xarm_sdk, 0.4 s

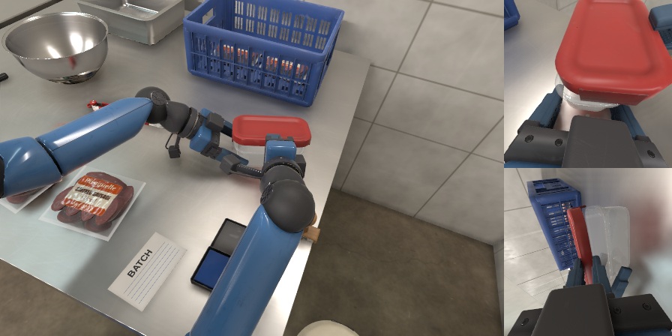R 733 -201 911, 85 37 -39, -35 -15 -92, 17. L 767 -118 825, 34 -77 -54, -92 -40 -1, 77. Camera 297 -308 1358, 61 21 -76, 39 -92 7
right.set_servo_cartesian([733.1, -201.5, 910.9, -112.8, -0.1, -66.6])
right.set_gripper_position(150)
left.set_servo_cartesian([767.2, -118.0, 824.7, -179.4, -57.1, -67.0])
left.set_gripper_position(696)

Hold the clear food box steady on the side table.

right.set_servo_cartesian([664.9, -231.5, 908.2, -114.3, 0.1, -66.7])
right.set_gripper_position(107)
left.set_servo_cartesian([767.0, -118.1, 824.6, -179.6, -57.1, -66.8])
left.set_gripper_position(641)
